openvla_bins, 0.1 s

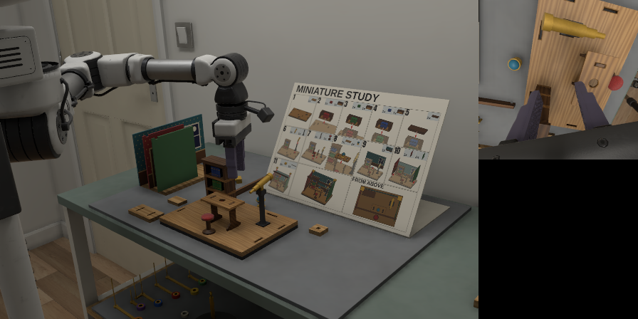R -6 21 1167, 6 94 32, -32 32 -89, 42. Base. Camera 543, -7 -94 -33

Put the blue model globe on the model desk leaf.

135 127 138 127 101 119 97 128 128 128
